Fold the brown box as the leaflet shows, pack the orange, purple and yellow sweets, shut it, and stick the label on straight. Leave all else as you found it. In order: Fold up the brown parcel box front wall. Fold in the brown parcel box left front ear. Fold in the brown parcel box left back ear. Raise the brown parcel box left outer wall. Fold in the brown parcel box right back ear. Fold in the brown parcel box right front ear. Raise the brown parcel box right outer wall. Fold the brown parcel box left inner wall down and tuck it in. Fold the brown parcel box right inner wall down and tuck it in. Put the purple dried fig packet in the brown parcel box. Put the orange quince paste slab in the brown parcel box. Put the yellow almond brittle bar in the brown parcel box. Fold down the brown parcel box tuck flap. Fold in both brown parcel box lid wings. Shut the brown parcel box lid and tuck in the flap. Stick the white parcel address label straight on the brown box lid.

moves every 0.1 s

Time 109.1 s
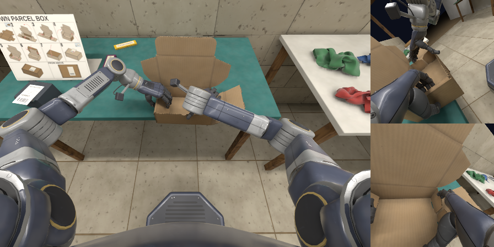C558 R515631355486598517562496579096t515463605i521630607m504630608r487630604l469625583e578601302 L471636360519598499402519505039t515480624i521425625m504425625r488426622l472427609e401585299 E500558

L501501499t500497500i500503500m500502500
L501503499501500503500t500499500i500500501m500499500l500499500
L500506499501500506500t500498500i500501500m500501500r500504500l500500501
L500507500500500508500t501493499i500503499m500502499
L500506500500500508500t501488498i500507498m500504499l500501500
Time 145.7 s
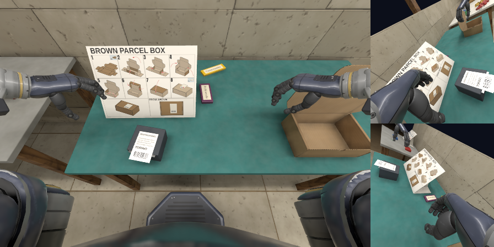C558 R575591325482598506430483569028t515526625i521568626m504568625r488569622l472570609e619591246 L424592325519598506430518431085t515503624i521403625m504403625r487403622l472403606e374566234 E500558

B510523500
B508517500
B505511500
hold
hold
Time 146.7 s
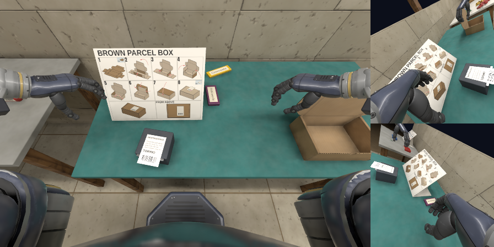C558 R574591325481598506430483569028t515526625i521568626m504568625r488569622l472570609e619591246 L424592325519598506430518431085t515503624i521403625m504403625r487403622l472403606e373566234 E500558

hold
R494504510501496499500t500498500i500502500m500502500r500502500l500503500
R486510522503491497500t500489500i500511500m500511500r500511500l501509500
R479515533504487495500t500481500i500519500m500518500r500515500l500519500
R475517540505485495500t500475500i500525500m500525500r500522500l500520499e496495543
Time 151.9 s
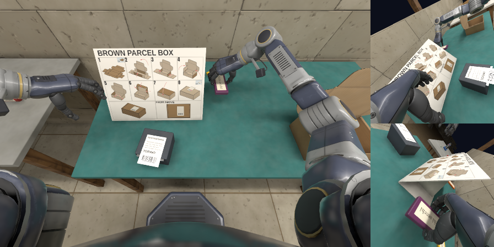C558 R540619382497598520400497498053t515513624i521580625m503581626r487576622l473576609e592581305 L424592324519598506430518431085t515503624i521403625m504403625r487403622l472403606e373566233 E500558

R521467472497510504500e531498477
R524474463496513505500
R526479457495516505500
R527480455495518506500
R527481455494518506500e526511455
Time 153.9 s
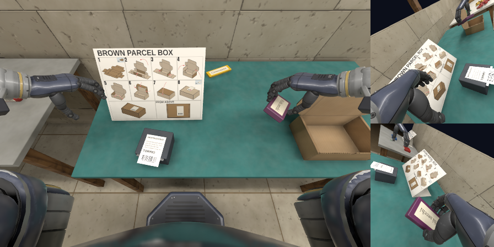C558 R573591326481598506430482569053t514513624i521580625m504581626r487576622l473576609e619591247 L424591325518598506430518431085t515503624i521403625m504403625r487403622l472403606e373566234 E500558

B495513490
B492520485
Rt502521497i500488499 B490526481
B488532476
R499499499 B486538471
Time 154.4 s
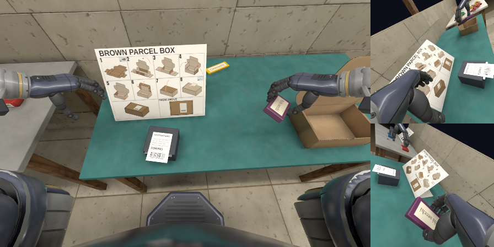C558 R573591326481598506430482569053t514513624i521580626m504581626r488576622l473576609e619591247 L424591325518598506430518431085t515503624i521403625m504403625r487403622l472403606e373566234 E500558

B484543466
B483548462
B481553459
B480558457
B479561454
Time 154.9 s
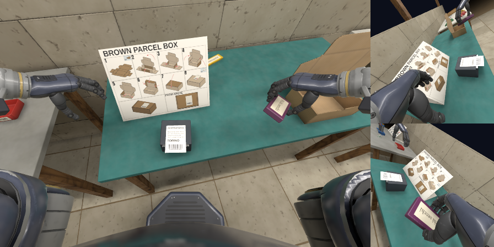C558 R573591326481598506430482569053t514513624i521580626m504581626r488576622l473576609e621591250 L424591325518598506430518431085t515503624i521403625m504403625r487403622l472403606e376566233 E500558

B478563451
B477565450
B477567449
B477568448
B476568448
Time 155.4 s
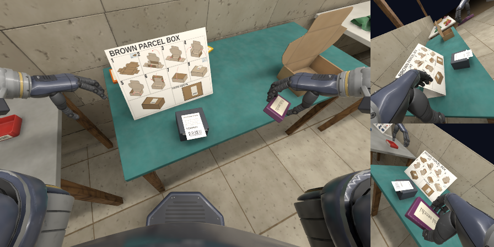C558 R573591326481598506430482569053t514513624i521580626m504581626r488576622l473576609e622591251 L424591325518598506430518431085t515503624i521403625m504403625r487403622l472403606e376566234 E500558

B476567449
B477566450
B478564451
B479561453
B480557456
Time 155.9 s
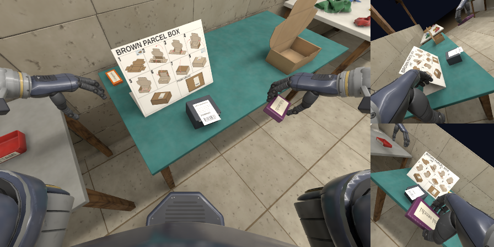C558 R573591326481598506430482569053t514513624i521580626m504581626r488576622l473576609e622591250 L424591325519598506430518431085t515503624i521403625m504403625r487403622l472403606e376566234 E500558

B481554459
B482549462
B484544465
B486539470
B487534474
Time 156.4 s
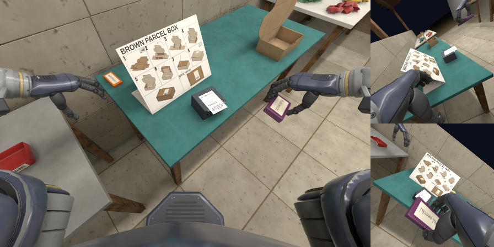C558 R574591326482598506430482569053t514513624i521580626m504581626r488576622l473576609e621591249 L424592325519598506430518431085t515503624i521403625m504403625r487403622l472403606e375566234 E500558

Rt503522497m500491498 B489527479
B492520484
B495514489
B497507494
hold
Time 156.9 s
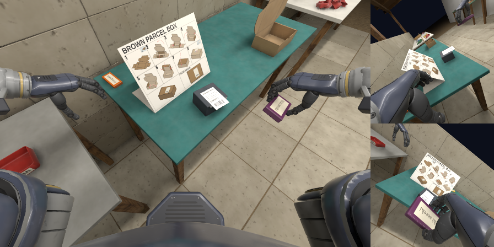C558 R574591326482598506430483569053t516513624i521580626m504580626r488576622l473576609e620591247 L424592325519598506430518431085t515503624i521403625m504403625r487403622l472403606e374566235 E500558

Rt500521496
hold
hold
hold
L496504510501500502500t500499500i500502500m500502500r500501500l500501500
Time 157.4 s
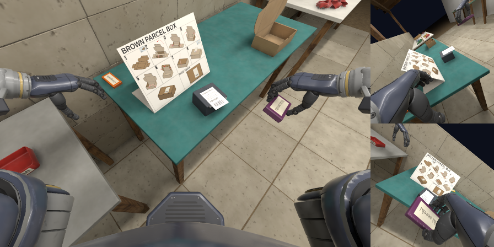C558 R573591326481598506430482569053t516513624i521580626m504580626r488576622l473576609e619591247 L424592325518598506430518431085t515503624i521403625m504403625r487403622l472403606e373566234 E500558

L493508523503499504500
L491512535504498506500i500501500e497497526
L488514542505498508500e498496532
L487515544505498509500e499496533
L487515544505498508500e501498533
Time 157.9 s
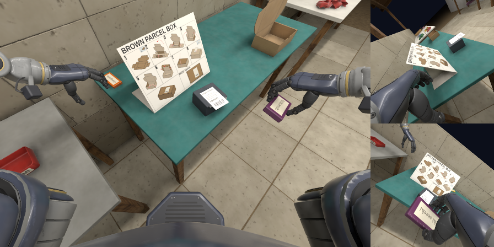C558 R573591326481598506430482569053t516513624i521580626m504580626r488576622l473576609e619591247 L418598344507599513430514430082t515502624i521405625m504405625r487404622l473407608e372564249 E500558

L487515544506498508500e503502532
Rt499521497 L487515544506498509500e505502533
L488516544506498509500e507502535
L488516544506498508500e508501533
L487516544506498508500
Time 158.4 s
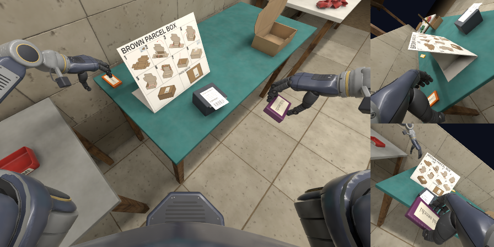C558 R573591326481598506430482569053t514513624i521580626m504580626r488576622l473576609e619591246 L410608372490597523431510428082t515502624i521405625m504405625r487404622l473407608e375565267 E500558

L487515544506498509500
L487515544505498509500
L487515545505498508500e518504536
L487516545506498508500e520504535
L488515543506498509500
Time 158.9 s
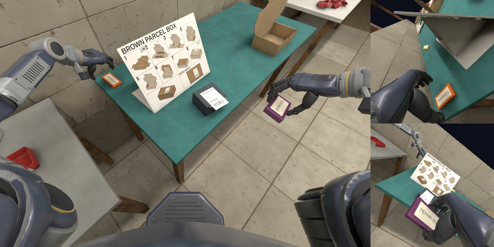C558 R573592326481598506430482569053t514512624i521580626m504580626r488576622l473576609e619591246 L402617397475592531432506427082t515502624i521405625m504405625r487404622l473407608e384568285 E500558

L489513536505499508500
L492509528504499506500
L495505515
hold
hold
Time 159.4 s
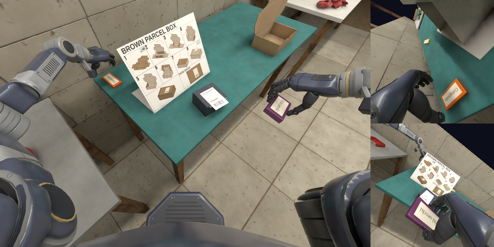C558 R573592325481598506430482569053t514512624i521580626m504580626r488576622l473576609e619591246 L399620407468588534433504426082t515502624i521405625m504405625r487404622l473407608e391571295 E500558

Rt502522497i500488498m500491497
hold
hold
L499507502
L499516505
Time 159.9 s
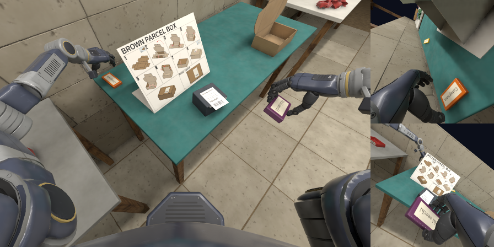C558 R573592326481598506430482569053t515512624i521580625m504580625r488576621l473576609e619591246 L398623408468588534433504426082t515502624i521405625m504405625r487404622l473407608e392571295 E500558

L499523506500499500500
L498525506
L498525505
L498524504
L498522502
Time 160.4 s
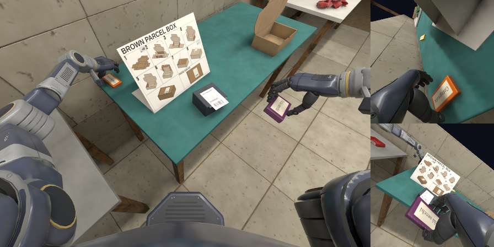C558 R573592326481598506430482569053t515512624i521580625m504580625r488576621l473576609e619591246 L397636411468588534433504425082t515502624i521405625m504405625r487404622l473407608e399579300 E500558

L499519500e509507505
L499515500
L499511499
L500506499
hold
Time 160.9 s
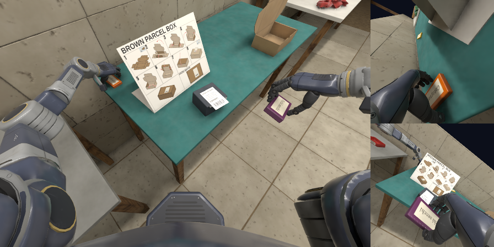C558 R573591326481598506430482569053t515512624i521580625m504580625r488576621l473576609e619591246 L397643412468588534433504426082t515502624i521405625m504405625r487404622l473407608e402582301 E500558

hold
Lt500494500i500505500m500504500r500503500l499505501
Lt500486500i500512500m500512500r500511500l499513501
Lt500486500i500512500m500512500r500511500l499513501
Lt500487500i500512500m500512500r500511500
Lt500488500i500512500m500512500r500512500l500509499
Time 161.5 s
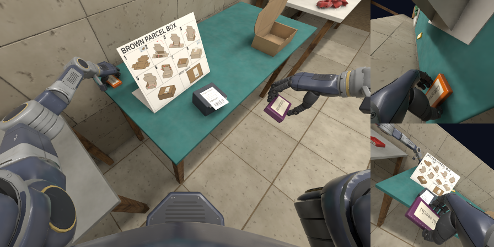C558 R573591326481598506430482569053t515512624i521580625m504580625r488576621l473576609e619591246 L397643412467588534433504425056t515488624i521417625m504417625r488415622l472421609e402582301 E500558

Lt500490500i500512500m500505500r500512500l500504500
Lt500497500i500501500m500500499r500505500l500499500
Lt501488499i500503499m500501499
Lt501480497i500507499m500503499
Lt501479497i500509499m500505499
Lt501479497i500512499m500508499r500502500l500502500
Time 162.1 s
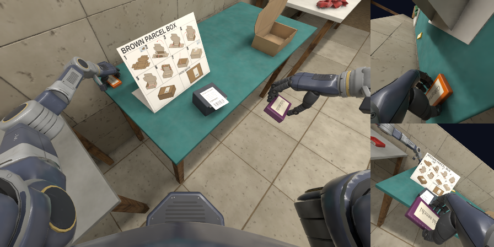C558 R573591326481598506430482569053t515512624i521580625m504580625r488576621l473576609e619591246 L397643412467588534433504425051t515485624i521419625m504418625r487424622l472422609e402581301 E500558

Li499513499
hold
Li499513498
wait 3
Rt501522497r500501501
L499498498
hold
Rr500499500
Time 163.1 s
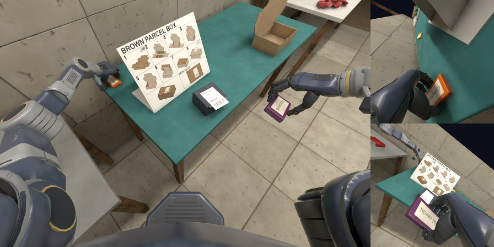C558 R573591326481598506430482569053t515512624i521580625m504580625r488576622l473576609e619591246 L397643411467588534433504425051t515485625i521420625m504419625r487426622l472424609e402581301 E500558

hold
hold
L502485495
L504470490
L504457485
L505452480500500499500e473474481
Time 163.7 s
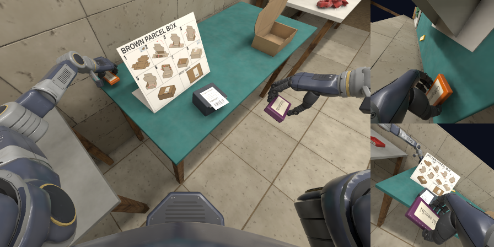C558 R573591325481598506430482569053t515512624i521580625m504580625r488576622l473576609e619591246 L398632408467588534433504425050t515485625i521420625m504419625r487426622l472424609e394577296 E500558

L507454474499500497500e474474479
L509461468497501496500e477478477
L511469460496501494500e478485473
L512476454495502492500e479489469
L513479451495502490500e481493466
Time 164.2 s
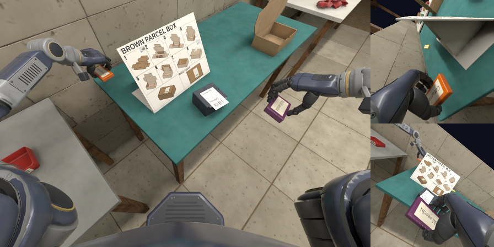C558 R573591326481598506430482569053t515512624i521580625m504580625r488576622l473576609e619591246 L404613389475592530433506426050t515485625i521420625m504419625r487426622l472424609e381566281 E500558

L513481449494502490500e484495466
L513481449494503490500e486496464
L514481449494503490500e489497466
L514481449494502490500e491499465
L514482449494502489500e493498465
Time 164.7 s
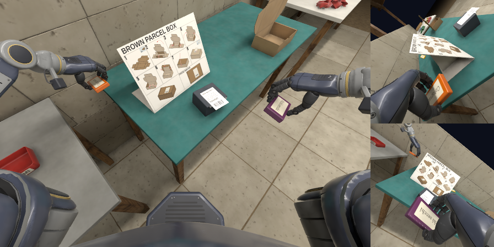C558 R573591326481598506430482569053t515512624i521580625m504580625r488576622l473576609e619591246 L412603362493598521431511428050t515485625i521420625m504419625r487426622l472424609e373564260 E500558

L514482449493503489500
L513481450493503490500
L513481450494502490500e499501465
L513482451494502490500e501503466
L512484457495503491500e502502470
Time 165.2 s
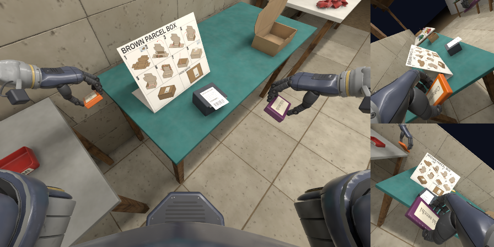C558 R573591326481598506430482569053t515512624i521580625m504580625r488576622l473576609e619591247 L420594335511599510431515429050t515485625i521420625m504419625r487426622l472424609e372565241 E500558

L509488467496502493500e503504479
L505493482498501496500e502502489
L502496494499501498500
L500499499
hold
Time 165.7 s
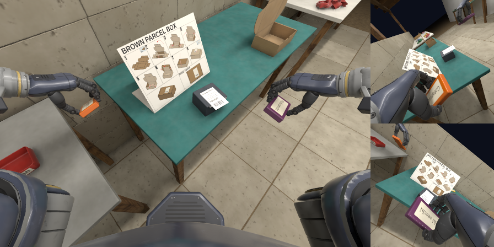C558 R573592326481598506430482569053t515512624i521580625m504580625r488576622l473576609e619591247 L422591326518598506430517430050t515485625i521420625m504419625r487426622l472424609e373565235 E500558

hold
hold
B500499500
B501496501
B502492503
B503488505
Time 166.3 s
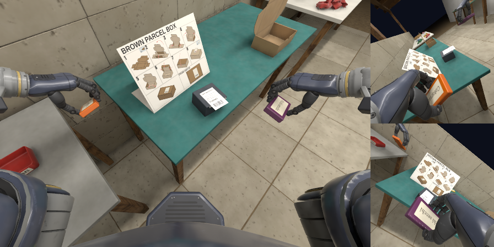C558 R574591326482598506430483569053t515512624i521580625m504580625r488576622l473576609e620591247 L423592326518598506430517430050t515485625i521420625m504419625r487426622l472424609e374566235 E500558

B504484506
B505480507
B506476509
B507472511
B507468512
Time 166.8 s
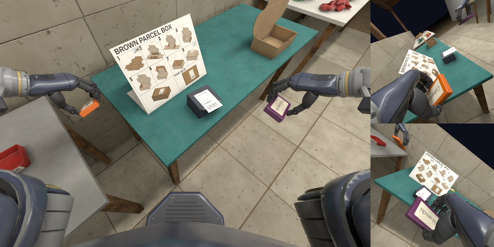C558 R574591326482598506430483569053t515512624i521580625m504580625r488576622l473576609e619591247 L423592326518598506430517430050t515485625i521420625m504419625r487426622l472424609e373566235 E500558

B508465513
B510461515
B511458516
B511455517
B512452518
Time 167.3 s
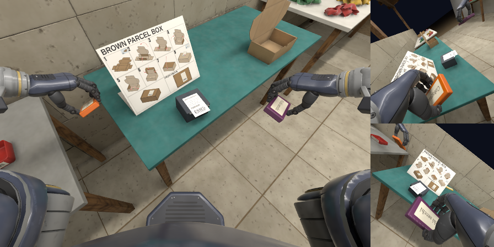C558 R573592326482598506430483569053t515512624i521580625m504580625r488576622l473576609e619591247 L422592326518598506430517430050t515485625i521420625m504419625r487426622l472424609e373566235 E500558

B513448520
B514445521
B515443522
B515440523
B516438523
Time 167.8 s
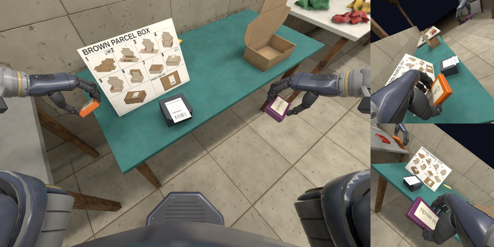C558 R573592326481598506430483569053t515512624i521580625m504580625r488576622l473576609e619591247 L422592326518598506430517430050t515485625i521420625m504419625r487426622l472424609e373566235 E500558

B517436524
B517434525
B517433526
B518431526
B518430527
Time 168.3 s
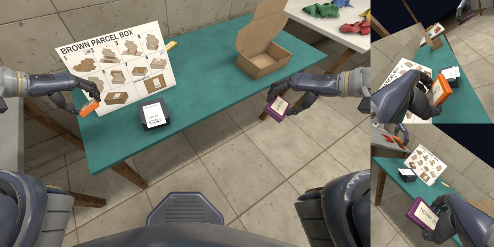C558 R573591326481598506430482569053t515512624i521580625m504580625r488576622l473576609e619591247 L422591326518598506430517430050t515485625i521420625m504419625r487426622l472424609e373566235 E500558

B518429527
B519428527
B519427527
B519427528
B519427528
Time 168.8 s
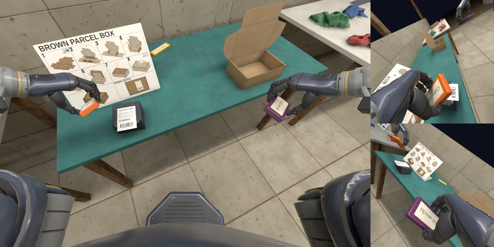C558 R573592326481598506430482569053t515512624i521580625m504580625r488576622l473576609e619591247 L422592326518598506430517430050t515485625i521420625m504419625r487426622l472424609e373566235 E500558

B519427528
B519428528
B519429527
B519429527
B518430527
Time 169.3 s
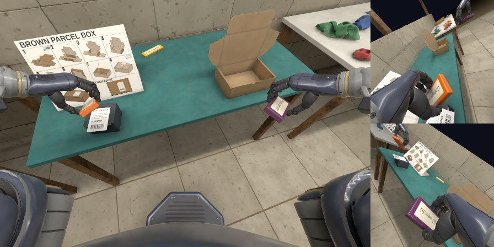C558 R573592326481598506430482569053t515512624i521580625m504580625r488576622l473576609e622591249 L422591326518598506430517430050t515485625i521420625m504419625r487426622l472424609e377566235 E500558

B518431526
B517433525
B517434525
B516436524
B516438523
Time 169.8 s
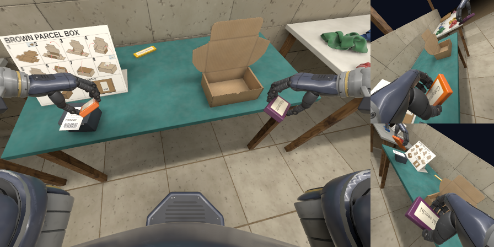C558 R573592326481598506430482569053t515512624i521580625m504580625r488576622l473576609e619591247 L422591326518598506430517430050t515485625i521420625m504419625r487426622l472424609e373566235 E500558

B515441523
B515443522
B514446521
L499499499 B513449519
B512452518
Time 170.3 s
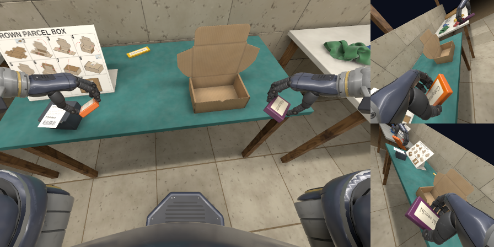C558 R573592326481598506430482569053t515512624i521580625m504580625r488576622l473576609e618591247 L422591326518598506430517430050t515485625i521420625m504419625r487426622l472424609e373566235 E500558

B511455517
B510458516
B510462515
B509465513
B507469512
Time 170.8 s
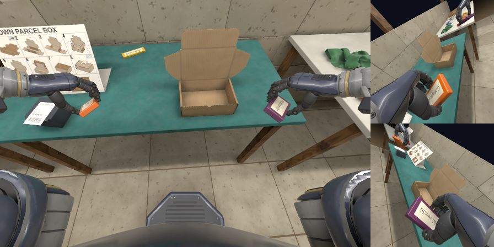C558 R573592326481598506430482569053t515512624i521580625m504580625r488576622l473576609e618591247 L422591326518598506430517430050t515485625i521420625m504419625r487426622l472424609e373565235 E500558

B506473510
B506476509
B505480508
B504485506
B503489504
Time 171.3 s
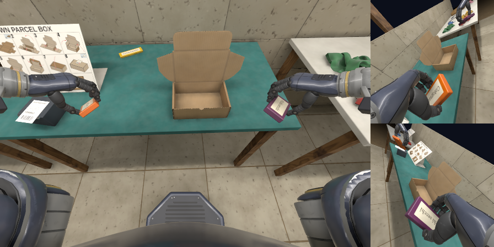C558 R573592326481598506430482569053t515512624i521580625m504580625r488576622l473576609e618591247 L422591326518598506430517430050t515485625i521420625m504419625r487426622l472424609e372565235 E500558

B502492503
hold
hold
hold
hold
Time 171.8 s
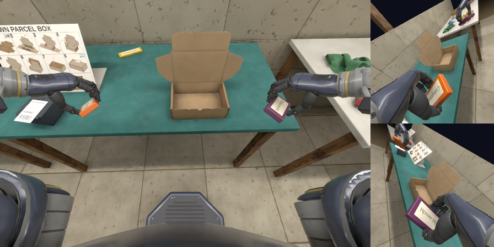C558 R573591326481598506430482569053t515512624i521580625m504580625r488576622l473576609e619591247 L422591326518598506430517430050t515485625i521420625m504419625r487426622l472424609e373565235 E500558

hold
hold
Rt500522496i498488498m501492498 Le500503501
Le502517506
Le503526509
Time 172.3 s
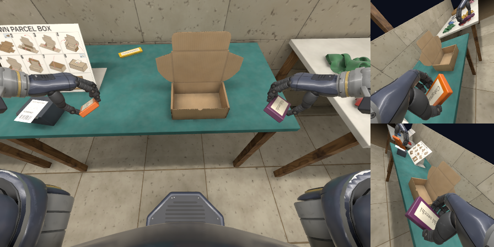C558 R573592326481598506430482569053t515512624i520580625m504580625r487576622l473576609e619591247 L422592326518598506430517430050t515485625i521420625m504419625r487426622l472424609e373569236 E500558

Le504527510
Le505526511
L509500503500498502500e505522515
L521503508501494504500e502509517
L534506515501490507500
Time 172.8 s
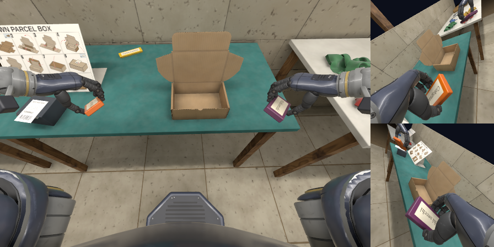C558 R573592326481598506430483569053t514512624i520580625m504580625r487576622l473576609e619591247 L425592327516598507432516429050t515485625i521420625m504419625r487426622l472424609e376580242 E500558

L544508519501488509500
L549508521502487510500
L549509522502486510500t500479496i500512499m500507499
L549509522502486509500
L550509521503487509500
